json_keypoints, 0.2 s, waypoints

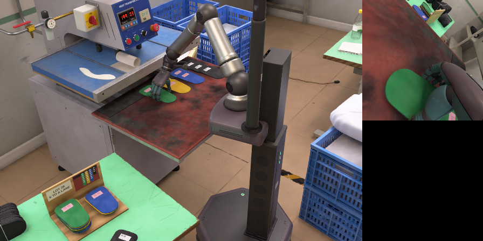R 519 -78 157, 7 0 -100, 14 99 1, 90, tips 15 -12 123, 21 92 125, 4 93 125, -13 92 121, -28 91 109. Base. Camera -477 1481 1296, 41 -71 -58, -88 -47 -5
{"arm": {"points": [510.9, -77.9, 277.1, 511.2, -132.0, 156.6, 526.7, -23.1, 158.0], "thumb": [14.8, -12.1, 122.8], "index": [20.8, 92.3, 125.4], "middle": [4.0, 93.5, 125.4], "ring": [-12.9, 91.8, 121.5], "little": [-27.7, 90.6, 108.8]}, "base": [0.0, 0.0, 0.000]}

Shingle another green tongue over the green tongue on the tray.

{"arm": {"points": [511.0, -76.8, 277.6, 511.5, -130.2, 157.2, 526.8, -22.8, 158.5], "thumb": [15.8, -12.1, 122.8], "index": [20.9, 91.4, 125.6], "middle": [4.0, 93.1, 125.5], "ring": [-12.6, 90.0, 121.6], "little": [-27.7, 90.6, 109.0]}, "base": [0.1, 0.0, 0.000]}
